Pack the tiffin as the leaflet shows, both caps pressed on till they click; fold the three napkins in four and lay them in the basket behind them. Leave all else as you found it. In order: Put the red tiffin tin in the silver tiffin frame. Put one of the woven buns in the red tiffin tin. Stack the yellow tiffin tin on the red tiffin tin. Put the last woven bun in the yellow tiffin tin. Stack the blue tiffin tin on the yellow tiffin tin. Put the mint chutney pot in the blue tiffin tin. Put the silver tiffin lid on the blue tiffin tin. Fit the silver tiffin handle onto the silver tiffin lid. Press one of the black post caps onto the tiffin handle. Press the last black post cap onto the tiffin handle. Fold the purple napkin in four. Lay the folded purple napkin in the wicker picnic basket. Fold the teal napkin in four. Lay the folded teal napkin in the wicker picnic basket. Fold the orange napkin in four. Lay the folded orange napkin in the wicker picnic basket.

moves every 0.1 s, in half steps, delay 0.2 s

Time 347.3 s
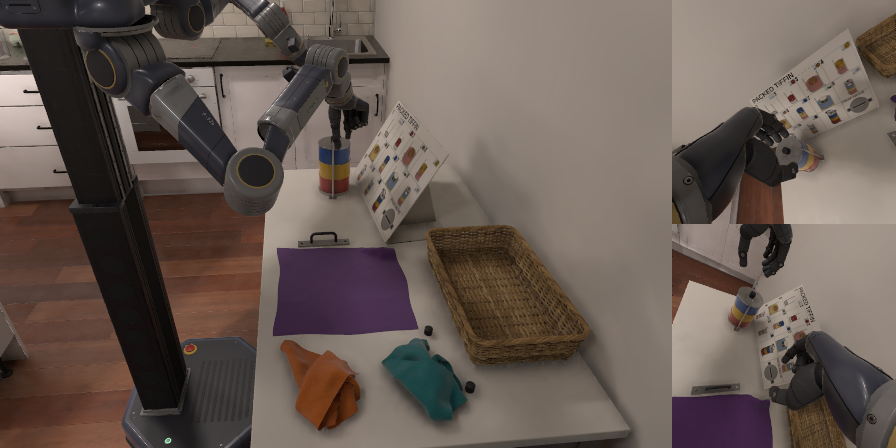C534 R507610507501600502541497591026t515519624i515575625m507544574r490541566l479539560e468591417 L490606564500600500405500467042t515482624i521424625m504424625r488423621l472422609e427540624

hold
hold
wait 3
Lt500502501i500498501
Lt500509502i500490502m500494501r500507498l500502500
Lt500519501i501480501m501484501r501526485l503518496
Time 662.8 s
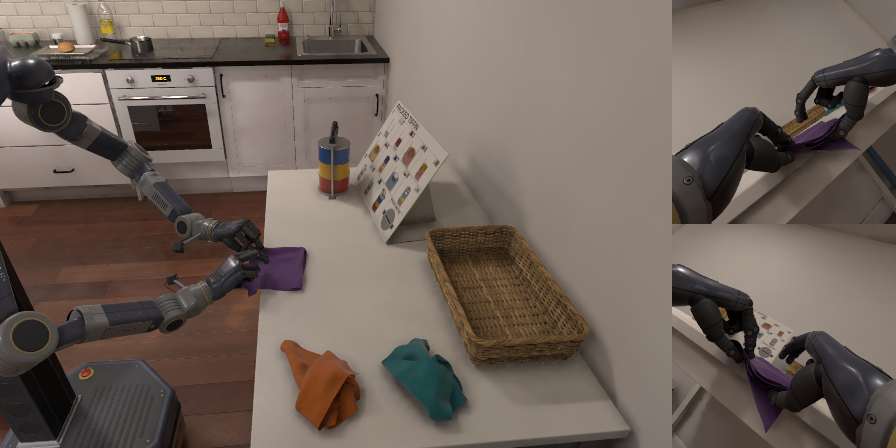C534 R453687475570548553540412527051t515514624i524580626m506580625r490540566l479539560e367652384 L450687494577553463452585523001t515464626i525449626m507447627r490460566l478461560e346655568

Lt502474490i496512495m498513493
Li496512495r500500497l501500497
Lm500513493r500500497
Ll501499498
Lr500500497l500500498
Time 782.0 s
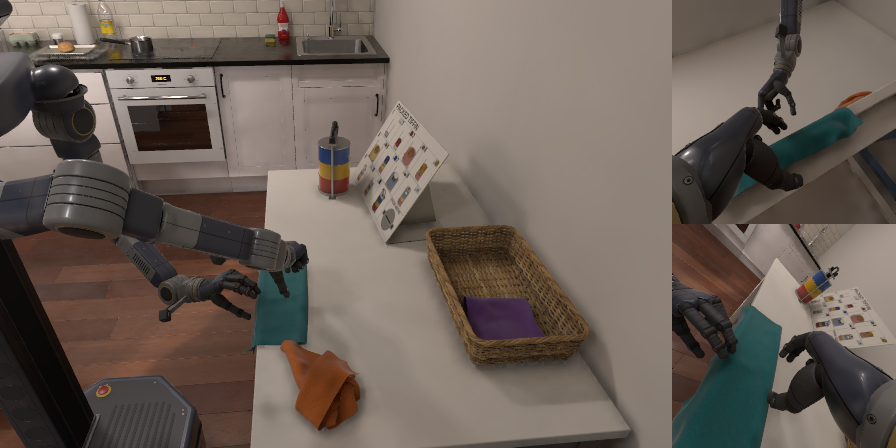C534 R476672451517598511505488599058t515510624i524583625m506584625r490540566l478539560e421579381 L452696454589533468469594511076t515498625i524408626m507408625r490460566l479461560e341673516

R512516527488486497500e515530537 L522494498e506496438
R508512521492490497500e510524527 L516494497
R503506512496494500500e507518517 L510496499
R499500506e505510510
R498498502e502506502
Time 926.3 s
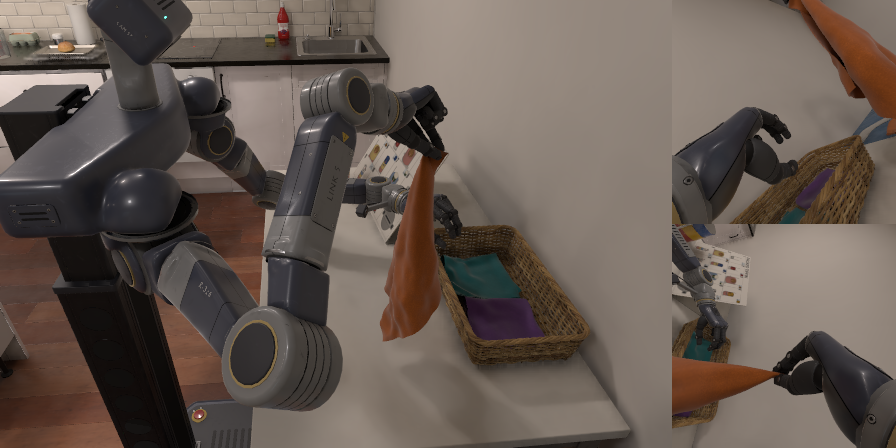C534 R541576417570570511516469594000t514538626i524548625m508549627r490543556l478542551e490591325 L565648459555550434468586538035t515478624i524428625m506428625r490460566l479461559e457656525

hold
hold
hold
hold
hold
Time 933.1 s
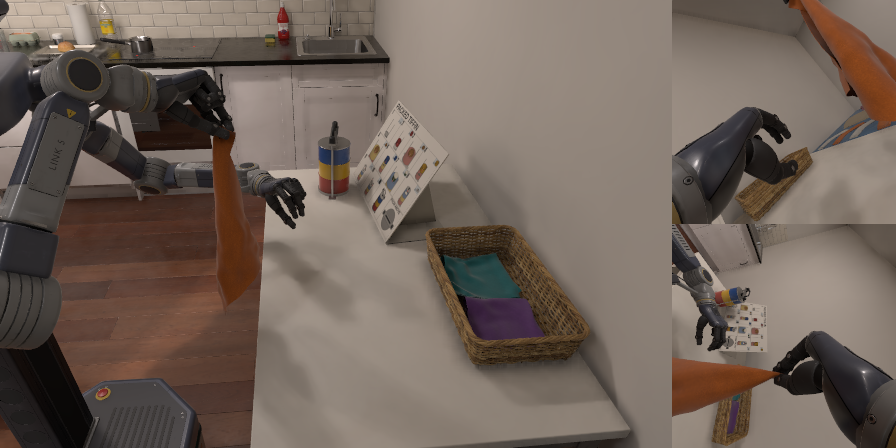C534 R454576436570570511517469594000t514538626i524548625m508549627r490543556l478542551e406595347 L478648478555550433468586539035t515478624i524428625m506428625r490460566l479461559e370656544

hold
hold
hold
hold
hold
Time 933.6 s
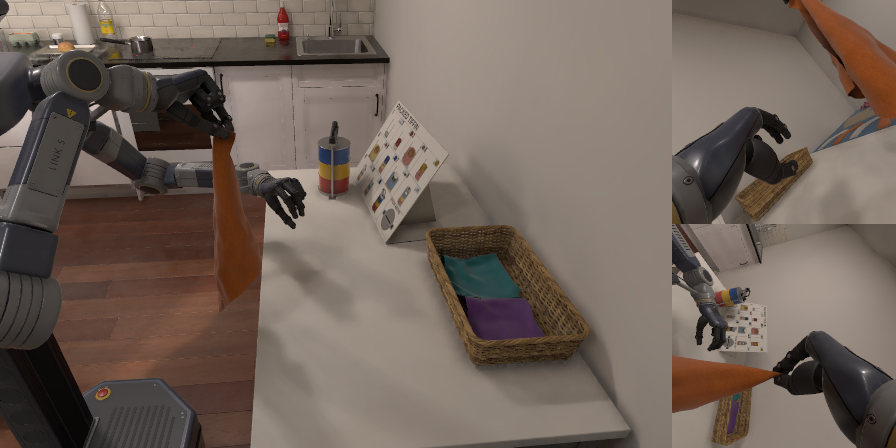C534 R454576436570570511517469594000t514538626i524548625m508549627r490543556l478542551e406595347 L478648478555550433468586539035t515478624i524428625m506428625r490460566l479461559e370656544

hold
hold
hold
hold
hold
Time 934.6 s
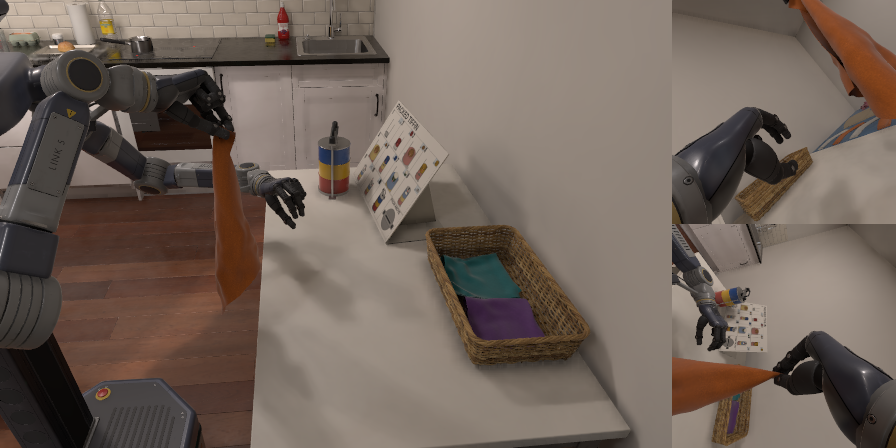C534 R454576436570570511517469594000t514538626i524548625m508549627r490543556l478542551e406595347 L478648478555550433468586539035t515478624i524428625m506428625r490460566l479461559e370656544

hold
hold
hold
hold
hold
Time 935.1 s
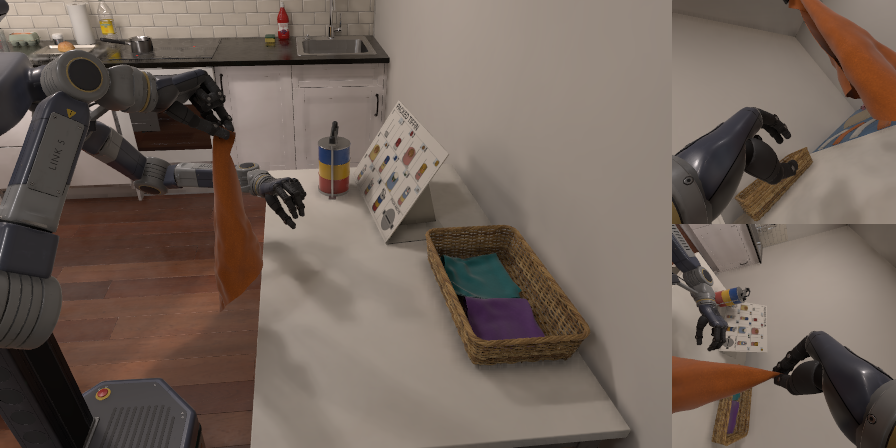C534 R454576436570570511517469594000t514538626i524548625m508549627r490543556l478542551e406595347 L478648478555550433468586539035t515478624i524428625m506428625r490460566l479461559e370656544

hold
hold
hold
hold
hold
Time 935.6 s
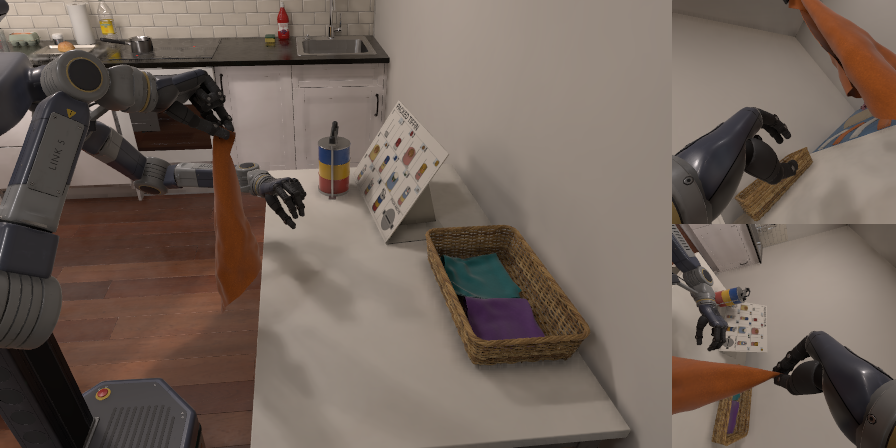C534 R454576436570570511517469594000t514538626i524548625m508549627r490543556l478542551e406595347 L478648478555550433468586539035t515478624i524428625m506428625r490460566l479461559e370656544

hold
R498498500500498500500
R500498500500496502500
R502496498500492506500
R504496496500488506500
R504494496499484508500
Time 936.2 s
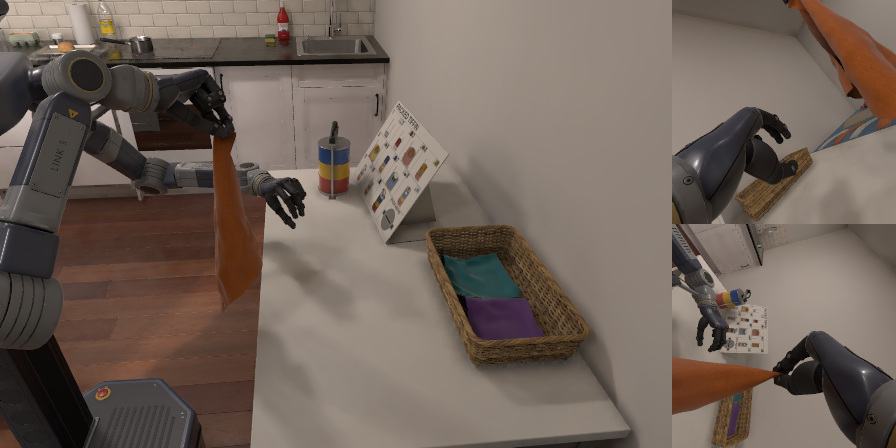C534 R455575436569571512515469594000t514538626i524548625m508549627r490543556l478542551e406595347 L478648478555550433468586539035t515478624i524428625m506428625r490460566l479461559e370656544

R504494494499482508500
R506494495499482510500
R506494495499482510500
R506492497499480510500
R506494497499482510500
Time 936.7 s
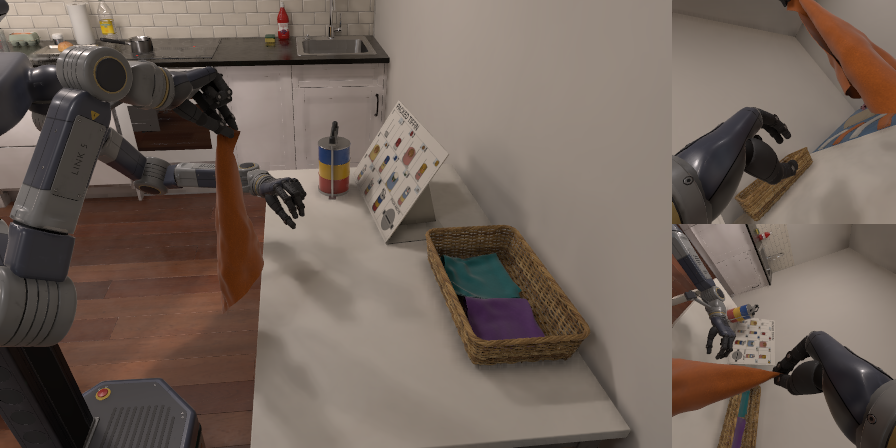C534 R457574435560577522503470595000t514538626i524548625m508549627r490543556l478542551e408598350 L478648478555550433468586539035t515478624i524428625m506428625r490460566l479461559e370656544

R506494495499482510500
R506494495499482508500
R508494497499482508500
R508494497499482510500
R506494495499482510500
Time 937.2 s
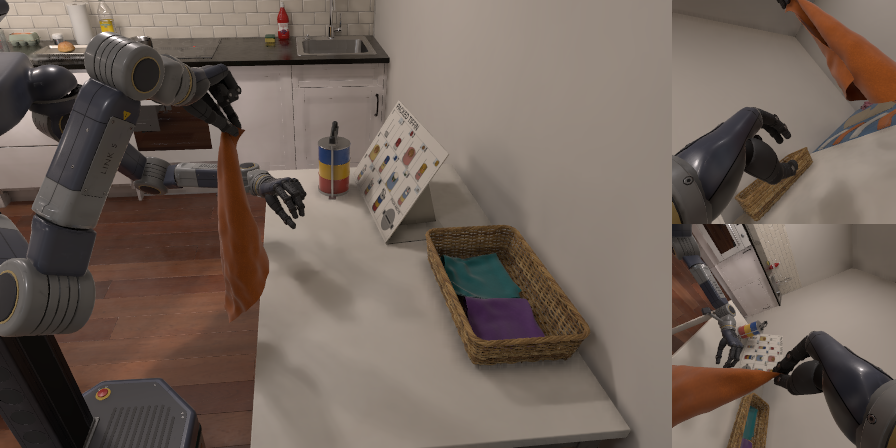C534 R459573434548582532488470595000t514538626i524548625m508549627r490543556l478542551e412598354 L478648478555550433468586539035t515478624i524428625m506428625r490460566l479461559e370656544

R506494497497482510500e511480517
R506494497497482510500
R506494497499482510500
R506494495499482510500
R508494497499482510500
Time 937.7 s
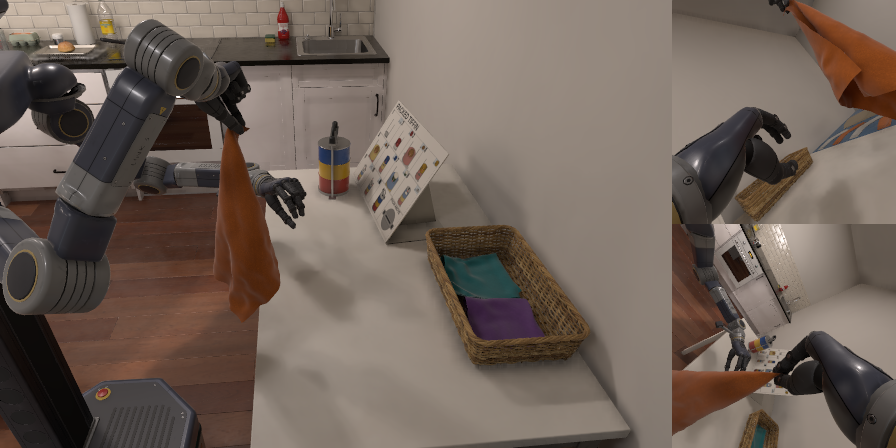C534 R461572433534586538475470592000t514538626i524548625m508549627r490543556l478542551e415594359 L478648478555550433468586539035t515478624i524428625m506428625r490460566l479461559e370655544

R508494497499482510500
R506494497499482508500
R506494497499484508500
R504496498499486508500
R502496498498490504500
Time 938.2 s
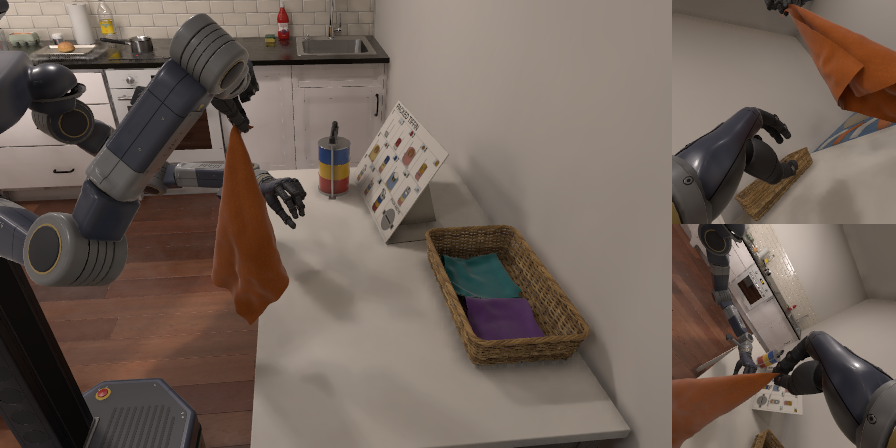C534 R463571432519589542462467586000t514538626i524547625m508549626r490543556l478542551e419589367 L478648478555550433468586539035t515478624i524428625m506428625r490460566l479461559e370655544

R500498498498494502500
hold
hold
hold
hold
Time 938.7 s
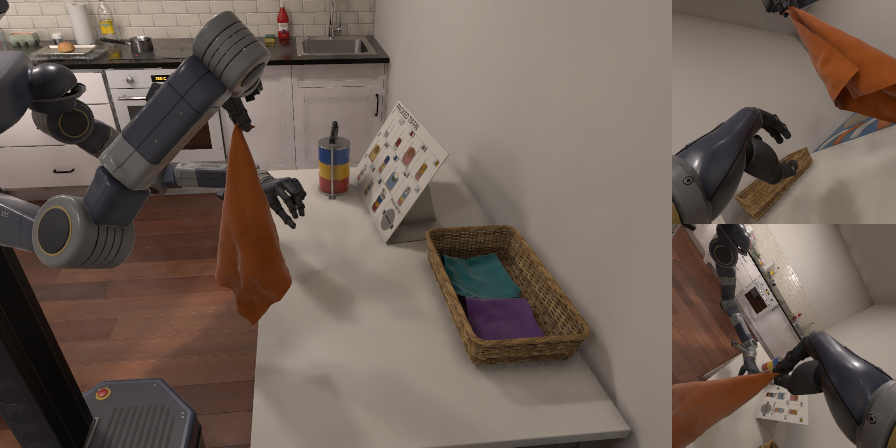C534 R464570432513589543457466584000t514538626i524547625m508549626r490543556l478542551e421586371 L478648478555550433468586539035t515478624i524428625m506428625r490460566l479461559e370655544

hold
hold
L495500494504502496500
L491500483511504491500
L486502473519508486500
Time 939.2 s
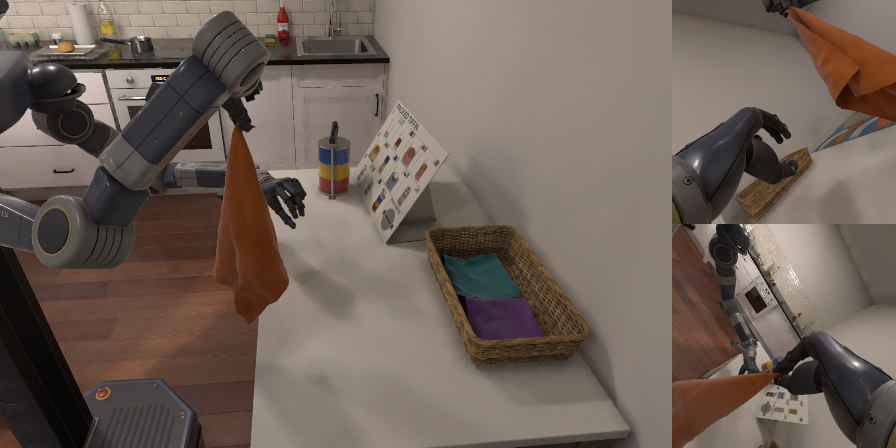C534 R464570432513589543458466584000t514538626i524547625m508549626r490543556l478542551e421585371 L478648478555550433468586539035t515478624i524428625m506428625r490460566l479461559e370655544

L481504462528512478500
L476506454537516471500
L472510448543518465500
L470512445547522462500
L468516445550522458500
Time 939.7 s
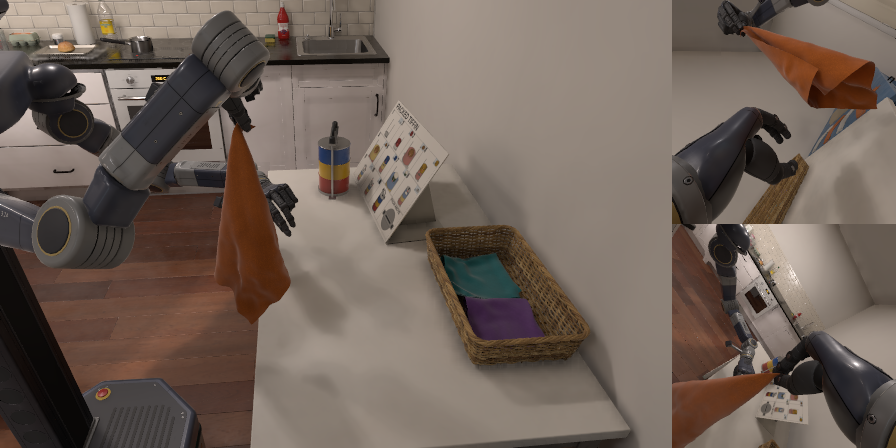C534 R464570432513589543458466584000t514538626i524547625m508549626r490543556l478542551e421586371 L474650468559555441490578562035t515478624i524428625m506428625r490460566l479461559e373654544

L472520454550520458500e524492502
L481524468547516466500e522492502
L497528490540504477500e518486505
L515528513531486491500e509484509
L527526536518472503500e503488512
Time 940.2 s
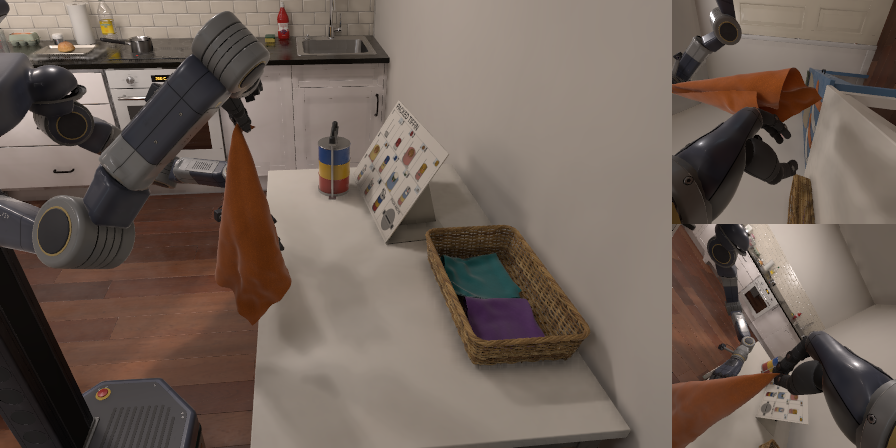C534 R464570432513589543458466584000t514538626i524547625m508549626r490543556l478542551e421586372 L468656457570556455525540588035t515478624i524428625m506428625r490460566l479461559e378651545

L536518551503462510500
L539512557493458513500
L535504557487458511500e493492515
L531498557483458509500e491488517
L528490554478462504500e489490517
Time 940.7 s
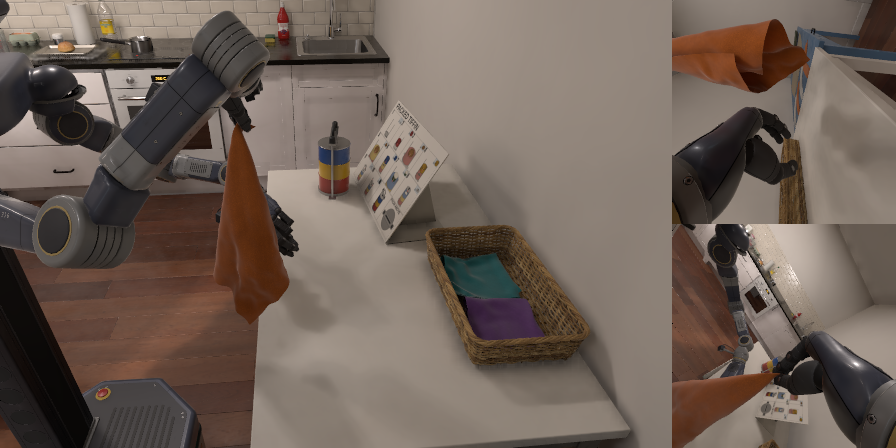C534 R464570432513589543458466584000t514538626i524547625m508549626r490543556l478542551e421586371 L478662470575563482495533594035t515478624i524428625m506428625r490460566l479461559e378649548

L524484550474466500500e489492515
L520478544472470498500e491494515
L515474537470476496500e491492513
L507472531468482495500e489492513
L502470524468488493500e489492513
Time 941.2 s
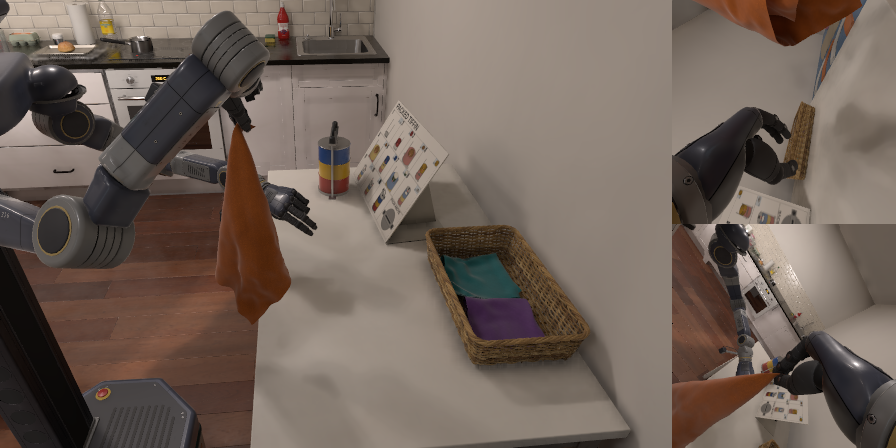C534 R464570432513589543458466584000t514538626i524547625m508549626r490543556l478542551e421586371 L486658484578562493466553578035t515478624i524428625m506428625r490460566l479461559e375646553

L495470516468494493500e489492513
L489470509468500493500e489492513
L484474503470504494500e489492513
L478478498472510498500e489492511
L475480492474514500500e489492511
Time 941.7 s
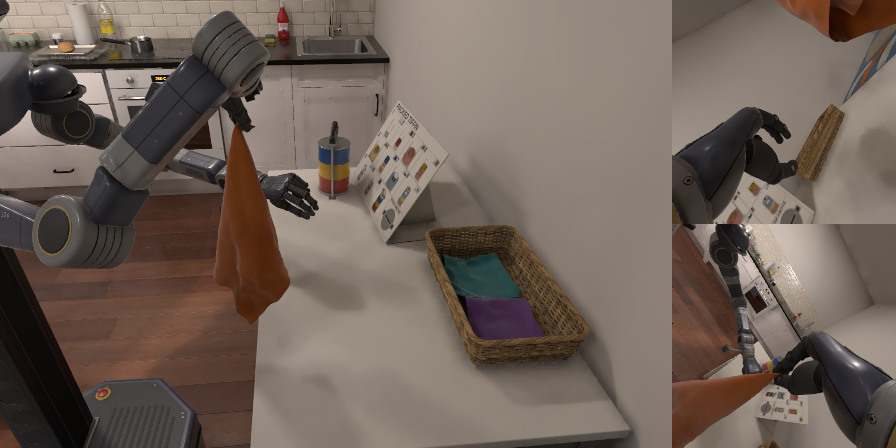C534 R464570432513589543458466584000t514538626i524547625m508549626r490543556l478542551e421586371 L485650488582554480465575556035t515478624i524428625m506428625r490460566l479461559e370644557

L469488487476518502500e491492511
L465492487478518504500e491492511
L465494487481520506500e491492509
L463498485485520507500e493494507
L463504485487520509500e493494507
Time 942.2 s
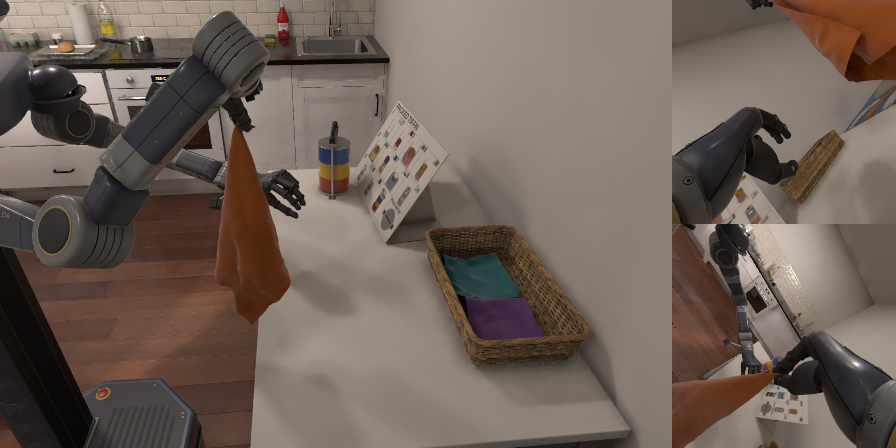C534 R464570432513589543458466584000t514538626i524547625m508549626r490543556l478542551e421586371 L477646485577548457470586542035t515478624i524428625m506428625r490460566l479461559e366643560

L465504485489520509500e496494506
L469506487491518511500e496494506
L471508490493516511500e496494506
L473506492493514509500e498496504
L478506494495510508500e498496504
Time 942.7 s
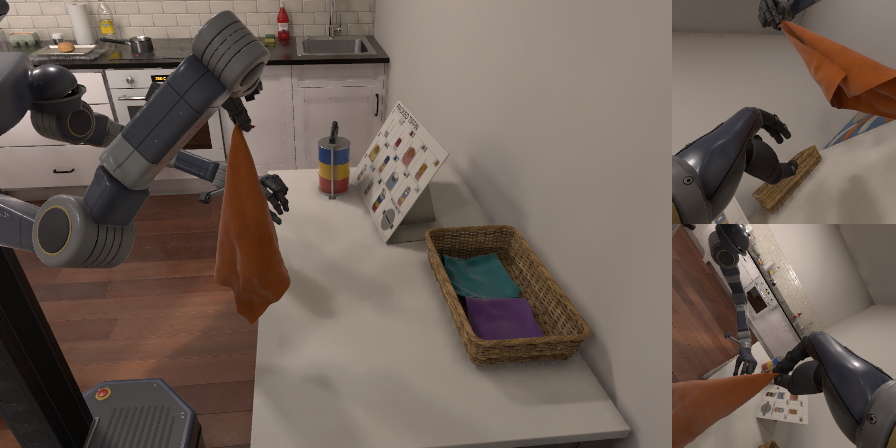C534 R464570432513589543458466584000t514538626i524547625m508549626r490543556l478542551e421586371 L468648481563549440470587539035t515478624i524428625m506428625r490460566l479461559e364641562

L482506495498508506500e500498502
L486502495
L494500498500502502500
hold
L498500500
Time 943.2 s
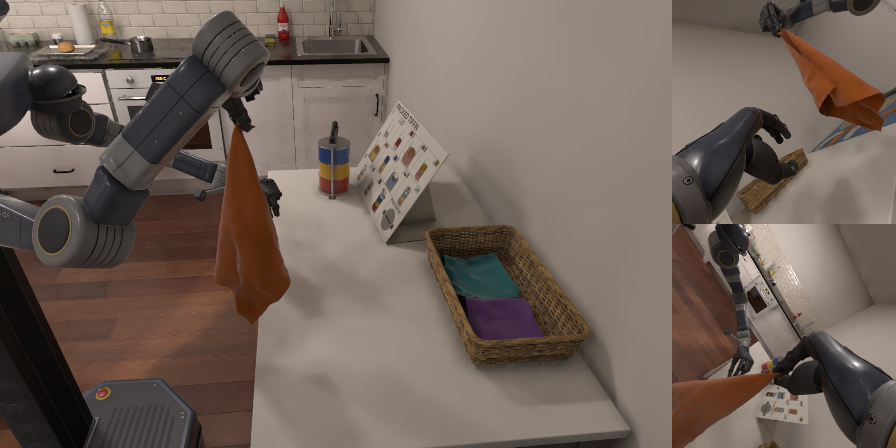C534 R464570432513589543458466584000t514538626i524547625m508549626r490543556l478542551e421586371 L463649479556550434468587538035t515478624i524428625m506428625r490460566l479461559e362641563

hold
hold
L496498498496500500500
L496498496492498499500
L497500494486496499500
L495500490478496496500
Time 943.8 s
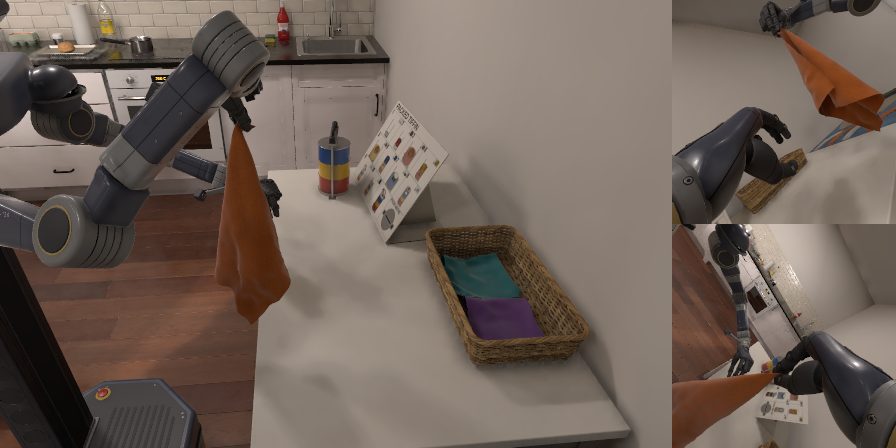C534 R464570432513589543458466584000t514538626i524547625m508549626r490543556l478542551e421586371 L463649479555549433468587538035t515478624i524428625m506428625r490460566l479461559e362641563

L491500487472496496500
L491502487468494497500
L491502485468494497500
L491500483468494497500
L491502483468494497500
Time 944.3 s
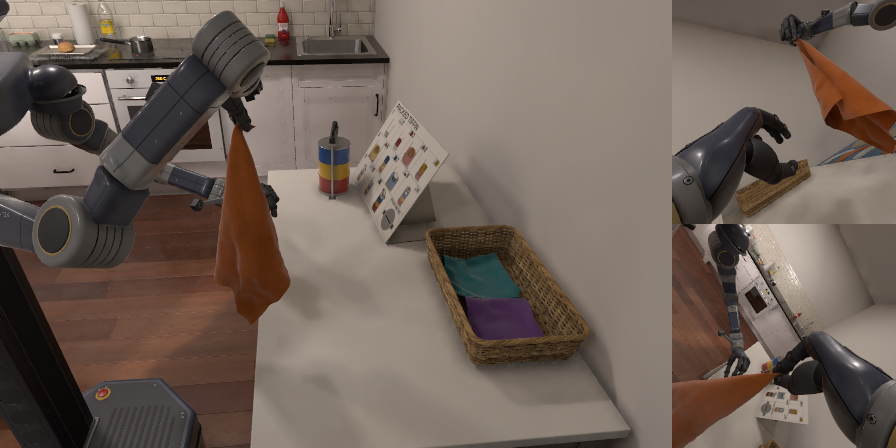C534 R464570432513589543458466584000t514538626i524547625m508549626r490543556l478542551e421586371 L462649476559533426469593517035t515478624i524428625m506428625r490460566l479461559e357654553

L491502483468494497500
L493502483468494497500
L493500483468494497500
L491500483468494497500
L493500483468494497500
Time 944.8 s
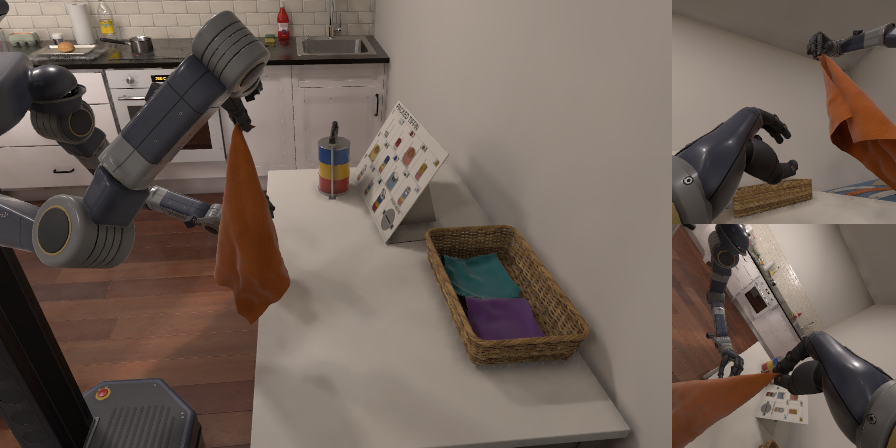C534 R464570432513589543458466584000t514538626i524547625m508549626r490543556l478542551e421586372 L461649472564508424471595486035t515478624i524428625m506428625r490460566l479461559e351666536

L494500481468494497500
L492500479468494495500
L492500477468494495500
L494500473468494497500
L496498474468494497500
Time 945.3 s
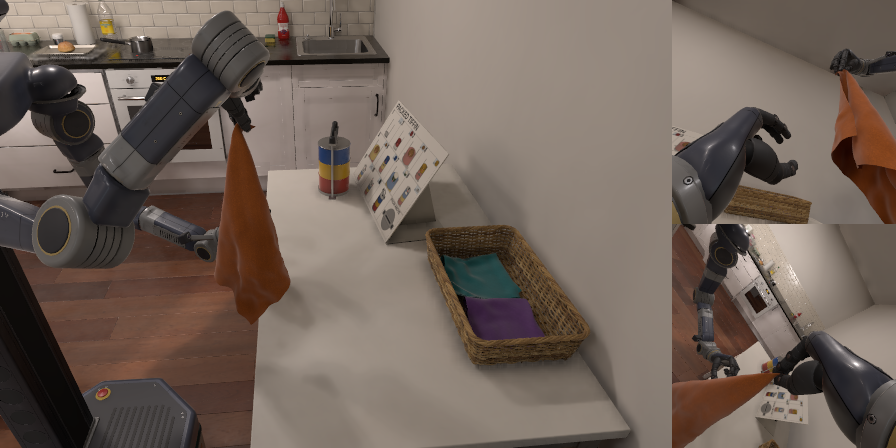C534 R464570432513589543458466584000t514538626i524547625m508549626r490543556l478542551e421586372 L459648467568484428475586456035t515478624i524428625m506428625r490460566l479461559e351671522

L496498474468494497500
L496498472468494497500
L497498470468494497500
L497496470468494497500
L498496472468494497500
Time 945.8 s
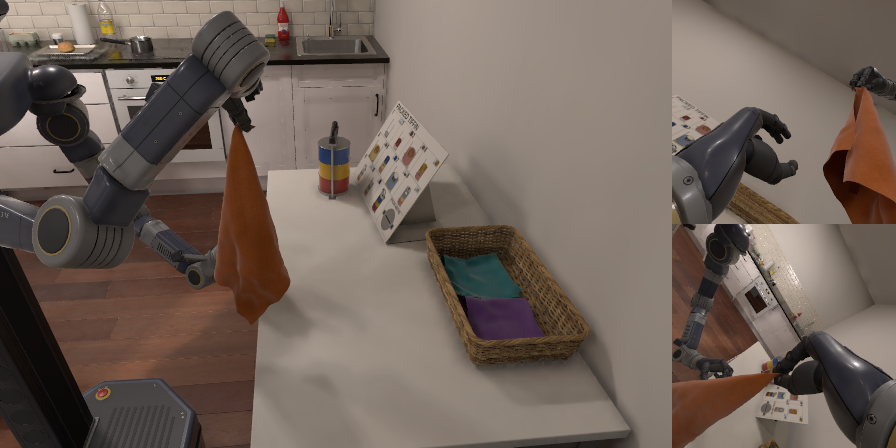C534 R464570432513589543458466584000t514538626i524547625m508549626r490543556l478542551e421586372 L459647460571462441480570431035t515478624i524428625m506428625r490460566l479461559e360671516

L498494472466494497500
L500494470468494497500
L505488468478496498500
L509482469490498499500
L510482473
